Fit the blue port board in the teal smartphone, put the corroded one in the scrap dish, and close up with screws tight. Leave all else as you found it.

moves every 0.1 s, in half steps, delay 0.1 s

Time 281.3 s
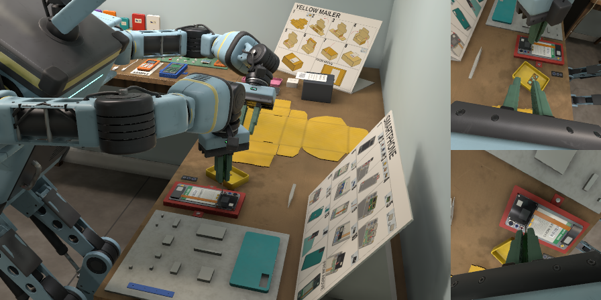C529 R507656489500600500405500468008e464589427 L520643527477570433405500531020e482609623

R498504501500616500500
R498504501500618500500e496484501
R500504500500618500500
R500504500500618500500
R499504498500618500500
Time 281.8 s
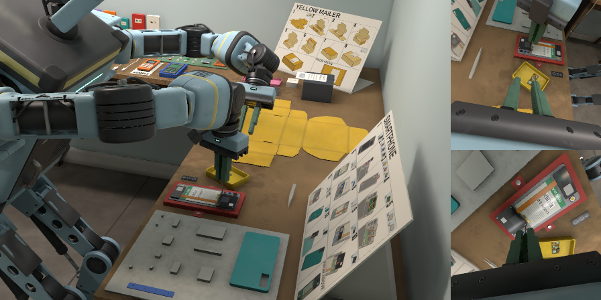C529 R507656489500600500428500570008e463585428 L520643527477570433405500531020e481608623

R499504498500618500500e496478508
R500504500500620500500
R500504500500620500500
R500504500500618500500
R500504500500618500500
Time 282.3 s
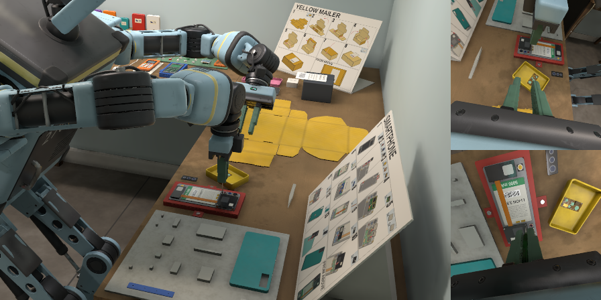C529 R507655489500600500543500590008e463579430 L520643527477570433405500531020e482609623

R500504500500618500500
R499500498500592500500
R499490498500544500500e495482504
R500486500500484500500e497492499
R500492500500426500500e502508495
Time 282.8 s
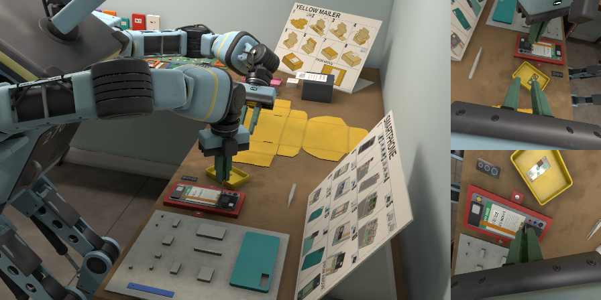C529 R507655489500600500593500537008e462576432 L520643527477570433405499531020e482609623

R500500500501392502500e502518489
R500500500500382500500
R500500500500382500500
R498498501498382501500
R499500498498382501500
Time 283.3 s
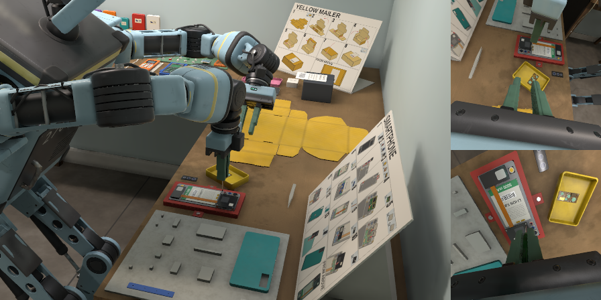C529 R506654489500600500526500597008e463580430 L520643527477570433405499531020e482609623

R500500500500382500500
R500500500500382500500e502514495
R500500500500380500500
R500500500500380500500
R499502498500382500500
